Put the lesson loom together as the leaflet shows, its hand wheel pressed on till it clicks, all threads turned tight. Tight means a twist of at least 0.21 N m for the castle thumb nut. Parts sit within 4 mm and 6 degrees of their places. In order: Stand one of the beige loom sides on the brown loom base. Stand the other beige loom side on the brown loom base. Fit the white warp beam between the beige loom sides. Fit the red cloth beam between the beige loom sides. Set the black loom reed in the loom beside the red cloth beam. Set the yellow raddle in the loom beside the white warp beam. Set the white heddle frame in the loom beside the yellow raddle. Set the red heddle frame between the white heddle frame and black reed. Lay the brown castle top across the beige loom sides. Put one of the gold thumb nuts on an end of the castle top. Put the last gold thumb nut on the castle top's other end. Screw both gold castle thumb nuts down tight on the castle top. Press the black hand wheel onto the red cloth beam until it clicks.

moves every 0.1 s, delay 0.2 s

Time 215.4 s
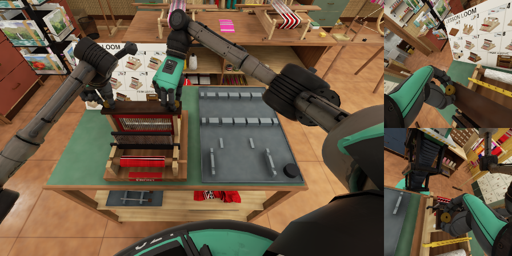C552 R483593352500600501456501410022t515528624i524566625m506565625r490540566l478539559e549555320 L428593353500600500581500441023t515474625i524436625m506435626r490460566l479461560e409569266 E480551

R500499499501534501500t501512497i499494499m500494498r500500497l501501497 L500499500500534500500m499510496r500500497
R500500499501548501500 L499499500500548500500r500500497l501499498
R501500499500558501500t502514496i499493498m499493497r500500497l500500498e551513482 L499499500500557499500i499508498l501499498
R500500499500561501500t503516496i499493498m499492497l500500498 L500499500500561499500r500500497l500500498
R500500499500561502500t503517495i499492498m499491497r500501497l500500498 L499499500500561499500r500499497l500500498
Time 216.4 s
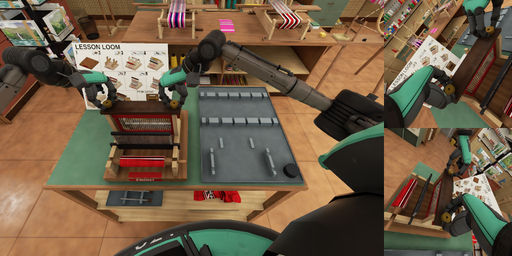C552 R482593352501600501407500538019t514529624i524564625m506564625r490541558l478541552e579563308 L427594353498600499447498415020t515471624i523435625m506436625r490459558l478460553e392564256 E480551

R498499500501547501500t501508498i499496499m500496499 L502499499500546499500t500492498i500504499m500504499
R498499500501534500500t500501500i500501500m500501500r500500501 L502499499500533500500t501500500i500499500m500500499r500500501l500500501
R499499500501509500500t501500500i500502500 L502499499500509500500t501500500i500498500m500499500r500501501l500500501
R500500500500482499500t501499500i500503500m500502500 L501499499500482500500t501500500i500497500m500498500
R501500499500459499500t502499500i500503500m500502500 L499500500500459501500t500500499i500497500m500497500
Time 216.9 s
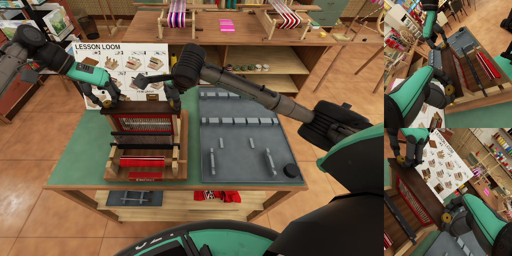C552 R482593352500600501468499595021t513528624i524564625m506564626r490541557l478541551e570569307 L427593353500600499401499485022t515473624i523436625m506436626r490459557l478459552e403554271 E480551

R501500499500446499500t501498500i500504500m500504500 L498500500500446501500t500501499i500497500m500496500
R501500500500440499500 L499500500500440500500i500499500e475516462
R501499501500440500500 L500500499501439500500i500499500m500497500r500500502l500500502
R501499501499441500500m500501500r500499503l500499501 L500500500501441500500r500502503l500500503
R501499501499441500500r500498503l501498505 L501500500501441500500t500501501r500500506l501502505
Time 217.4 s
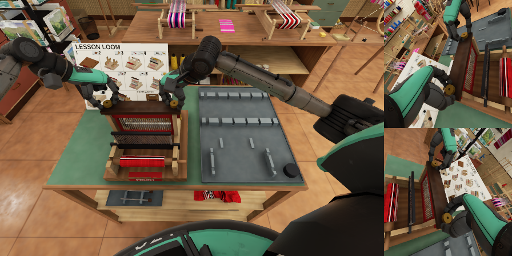C552 R482593352501600502416500554028t514525624i524569625m506568626r490541557l478541551e579564307 L427593353499600498432498427028t515475624i523432625m506432625r490459558l478459553e393562258 E480551

R500499501499440500500m501501500r500499506l500499504 L501500501500440501500r500500504l501501504
R500500501499438500500 L501500501500439501500i500499500r500500503l501501503
R500500501499439499500t501505500i500495500m501495500r500501505l500500504 L501499500500440501500t500495500i500503500m501505500r500500503l500500502
R500499500499442499500 L501500500500442501500t500494500
R500499499499458499500t501505500i500495500m500494500 L501499499500458502500t500494500m500505500l500500501
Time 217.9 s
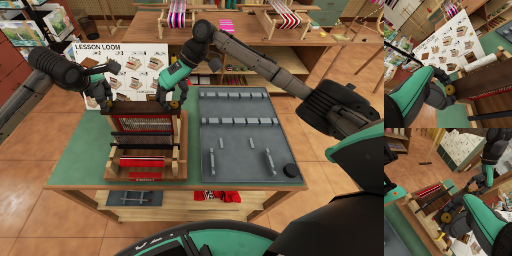C552 R482593352500600502411501454030t514524624i524570625m506570626r490540563l478540556e566560315 L428594353500600499530499405031t515476625i523431625m506430625r490460564l479461558e396567257 E480551

R500499499500488500500t500500499i500499500m500499500 L500500499499488502500t500499500i500504501m500505500
R501500499500518500500t500507498i500497499m500497498r500500499 L500500499499519501500t501499499i500499500m500501499
R501500499500542500500t500514496i499494498m499494497r500500497l501500498 L500500499499542500500t501492497i500502499m500503498r500500499l501500499e471497478
R500499499500555500500t502519494i499491497m499491496 L500499499500555500500t501484496i499504498m500505498r500500497l501500497
R500499499500560501500r500500497l501500497e551509481 L499499500500561500500t501480494i499508497m500508497
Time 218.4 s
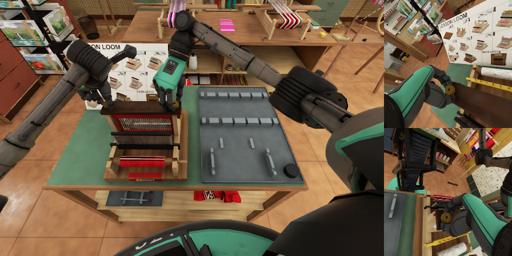C552 R482593352500600502440501420023t515528624i524566625m507566626r490540566l478539559e555557318 L428594353500600499568500427023t515473625i524435626m506436626r490460566l478461560e404568263 E480551

R499499499501561501500m500491497r500500497 L499499500500562499500i499508498r500500497
R499499499501560502500t503517495l500500498 L499499501500561499500t500483495m499509497r500500497l500500498
R499499499501559502500r500500497l500500498e521512483 L500499501501560498500l500500498
R499499499500559502500i498493498l500501498 L500499501501559498500r500500497l501499498
R498499500500559502500r500500497l500501498 L501499500501558498500r500500497l501499498
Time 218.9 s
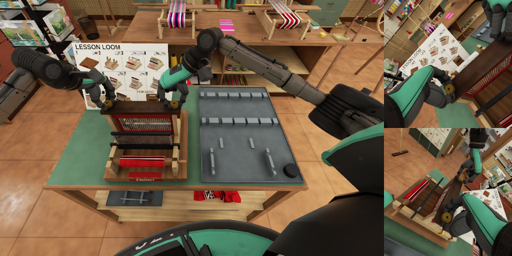C552 R483593352501600502400501509020t514529624i524564625m506565625r490540561l479539556e577561310 L427594352498600498473497404020t516470624i524435625m506435625r490460562l479461556e391564254 E480551

R498499500501557501500 L501499500500557499500
R498499501501552501500t503511497i499495499m500494498l500500499 L502499500500552499500t500489497i499505499m500505498
R498499501501539500500t500503500i500499500m500499500r500500501l500500501 L503499500500539499500t500497500i500501500m500501500r500500501l500500501
R499498500501521500500t500500499i500501500m500501500 L503499500500520499500t501500500i500499500m500499500
R499499500501493499500t501500500i500502500m500502500 L501499500500492500500t501500500i500498500m500498500
